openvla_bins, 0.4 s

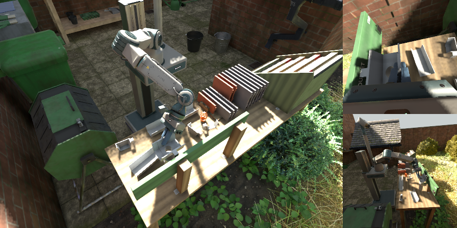R -36 124 832, -43 87 22, -56 -46 69, 6. Base. Camera 965, 1 -66 -75

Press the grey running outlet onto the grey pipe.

131 132 127 126 129 127 1 128 128 128
